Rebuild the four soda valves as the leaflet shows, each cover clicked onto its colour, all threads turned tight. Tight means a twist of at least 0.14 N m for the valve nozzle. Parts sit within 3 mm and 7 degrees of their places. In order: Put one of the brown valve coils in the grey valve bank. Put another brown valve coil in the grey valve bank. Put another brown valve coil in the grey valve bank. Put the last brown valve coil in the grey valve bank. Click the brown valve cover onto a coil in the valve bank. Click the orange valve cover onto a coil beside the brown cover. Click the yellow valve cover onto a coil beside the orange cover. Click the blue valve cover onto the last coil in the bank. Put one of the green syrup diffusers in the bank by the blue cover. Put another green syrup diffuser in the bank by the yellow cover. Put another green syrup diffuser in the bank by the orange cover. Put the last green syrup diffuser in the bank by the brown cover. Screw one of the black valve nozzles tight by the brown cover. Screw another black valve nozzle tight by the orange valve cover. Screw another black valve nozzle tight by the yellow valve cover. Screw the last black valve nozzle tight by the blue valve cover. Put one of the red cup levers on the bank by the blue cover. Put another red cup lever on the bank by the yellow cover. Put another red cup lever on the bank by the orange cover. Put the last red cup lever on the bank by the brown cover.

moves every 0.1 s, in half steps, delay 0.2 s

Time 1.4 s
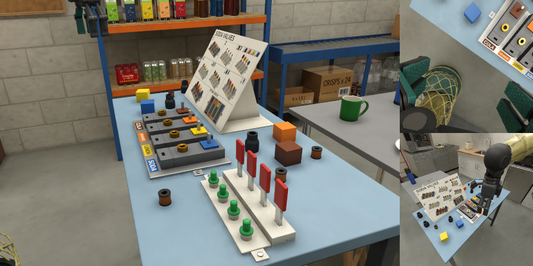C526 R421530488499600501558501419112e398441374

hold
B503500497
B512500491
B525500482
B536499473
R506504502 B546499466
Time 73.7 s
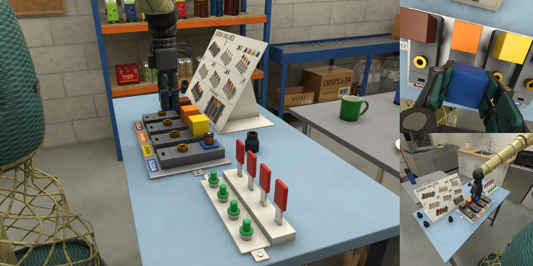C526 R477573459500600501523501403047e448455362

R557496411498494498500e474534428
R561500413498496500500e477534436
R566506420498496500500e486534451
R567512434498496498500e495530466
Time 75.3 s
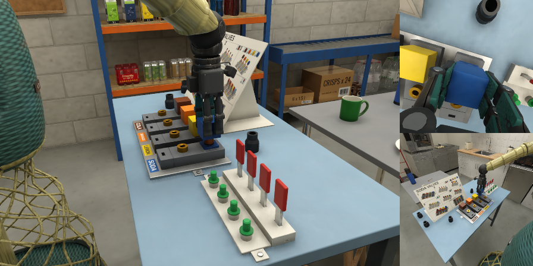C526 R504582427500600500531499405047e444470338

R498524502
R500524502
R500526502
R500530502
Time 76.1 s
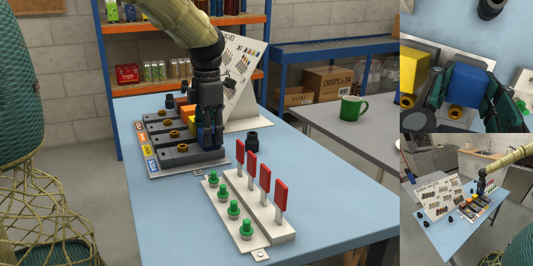C526 R504588427501600499530499405047e447473340

hold
R500514504e504510496
R500500504e497506492
R498496502
hold
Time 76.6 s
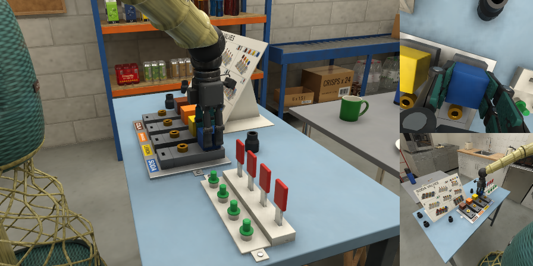C526 R504588427500600499530499405047e447473339

hold
R500496504502500502515
hold
hold
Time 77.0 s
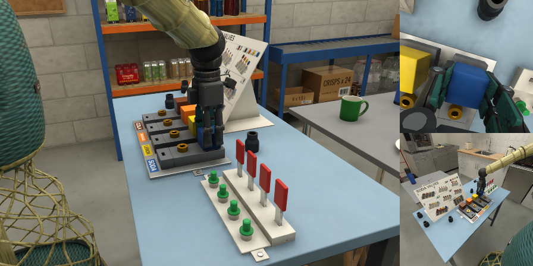C526 R504588427500600499530499405047e446473339

R498498500500500500500
hold
hold
hold
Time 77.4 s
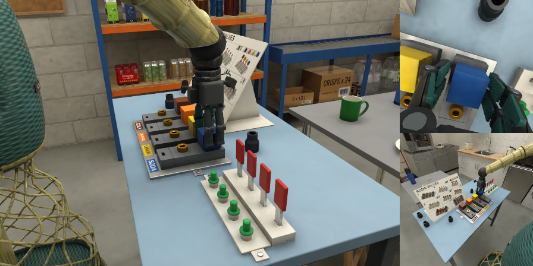C526 R504588427500600500530500405062e446473339

R500480500
R500458498500500500496
R499442486e472490476
R499442466500500500492e465498463
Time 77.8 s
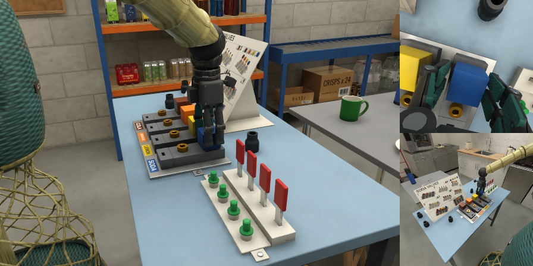C526 R504586427500600500530500405062e445473338

R503464438e458512447
R505490415500500500492e455528437
R504510405e455540436
R502518407e457544439
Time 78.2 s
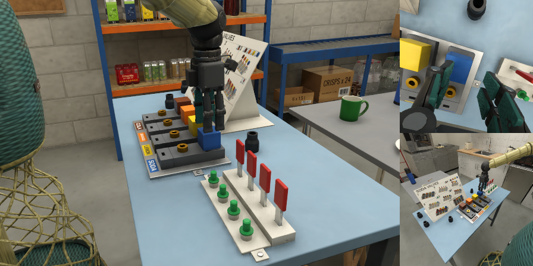C526 R504575417500600500531500405048e435474326

R501526416e461546445
R502532428e470544454
R502534448e484534471
R502530472e495520488
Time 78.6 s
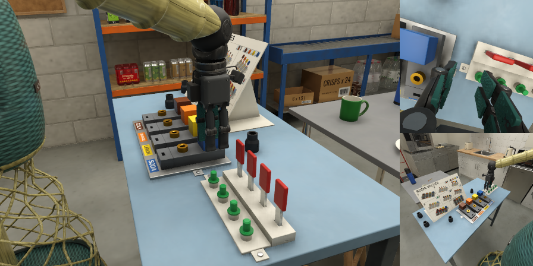C526 R505580398500600501531501405043e426484313

R501516490
R500504498
hold
hold
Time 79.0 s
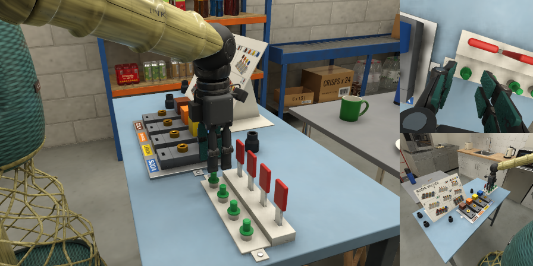C526 R505585392500600501531501405043e425487311

R496518502
R494536502
R496540502
R498534502e512512503
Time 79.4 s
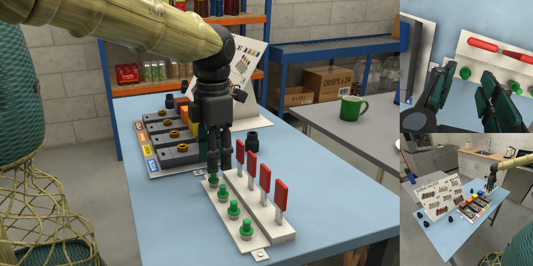C526 R505587392500600500531500405043e426487312

R498520502
hold
hold
R500498500500500500460
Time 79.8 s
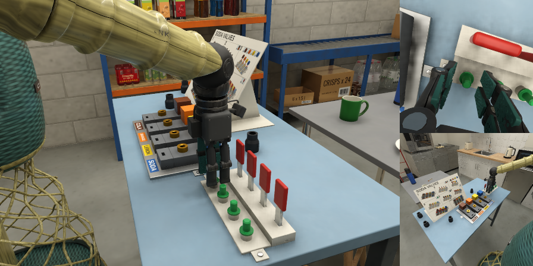C526 R504594392500600500531500405043e428489312

R500500500500500500460
R500500500500500500460
hold
hold
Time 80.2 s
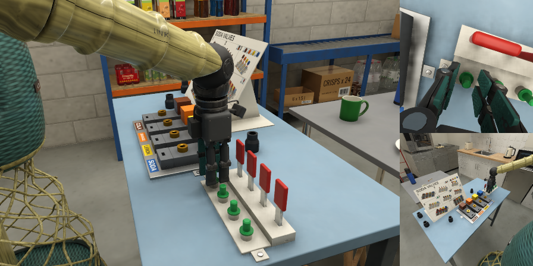C526 R504594392500600500531500405022e428489312

hold
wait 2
R498474502
R495450508
R479440534e491472507
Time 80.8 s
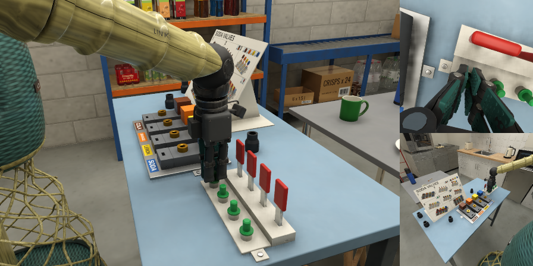C526 R504594392500600500531500405007e428489312

R463442561e501466518
R454452580e510458529
R449466586e519456539
R447480587e524458542
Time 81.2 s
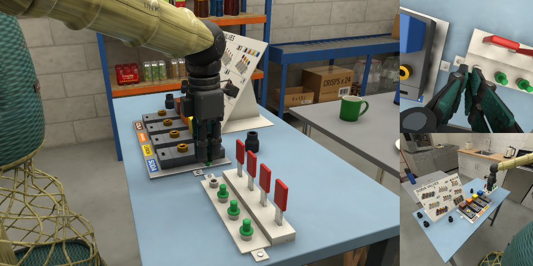C526 R499581401501600500531500405007e427481315

R452490580e526462544
R465508559e525478536
R477518538e522492524
R489514517e513500511
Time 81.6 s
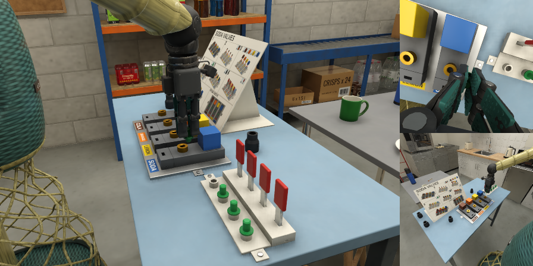C526 R489577417501600499531499405007e430474323

R497506506e504502502
hold
hold
R500510502
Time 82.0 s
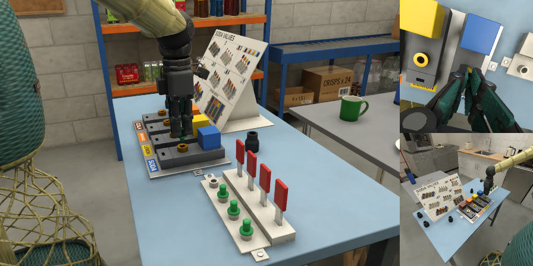C526 R486580422500600500531500405007e433473326

R498520502
R498522502
R500520502
R500518502
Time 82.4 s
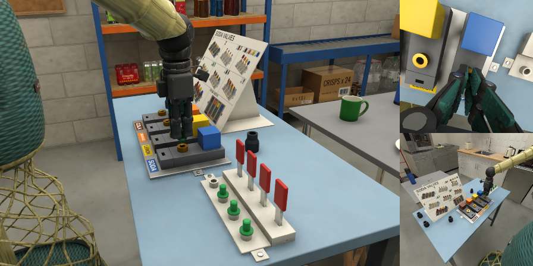C526 R486582422500600500531500405007e434473326

R500518500
R500512500
hold
hold
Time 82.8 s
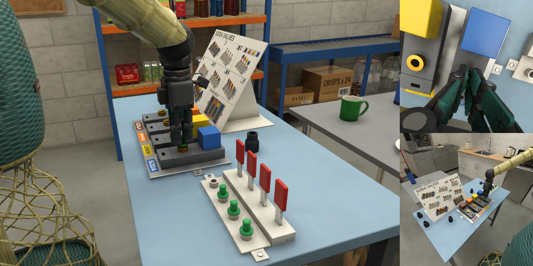C526 R486587422500600500531500405008e436474328

R500502502500500500518
hold
hold
hold
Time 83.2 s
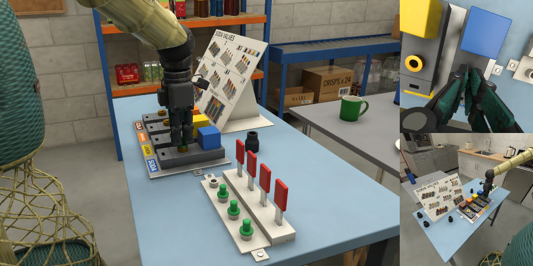C526 R486587422500600500531500405012e436474328

R498498500
hold
hold
hold
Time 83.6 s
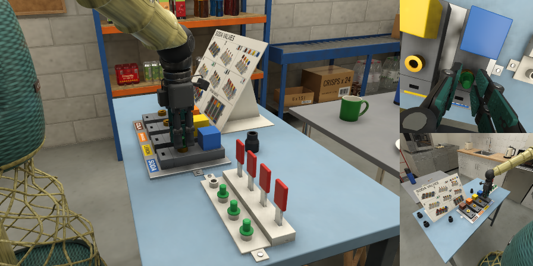C526 R486587422500600500531500405026e436474328

R500474500e489500493
R503450492500500500505e477496484
R519448460e463506465
R536462429498500500510e458526449
R547480410e459540445
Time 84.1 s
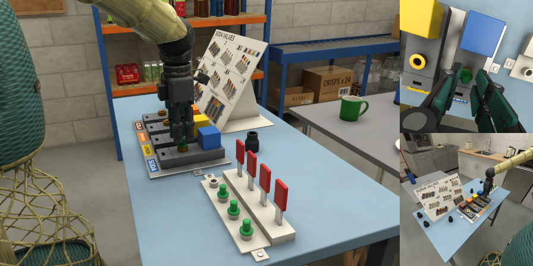C526 R487582421500600500531500405027e434473326

R550494404500500500505e462544449
R550504404e466544455
R548510404e471542460
R546520406e479542468
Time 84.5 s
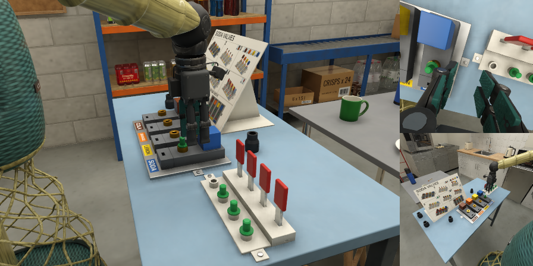C526 R498577401500600501531501405042e423484311

R543530416e488540475
R531534441e497530486
R519534466e502518494
R507520485
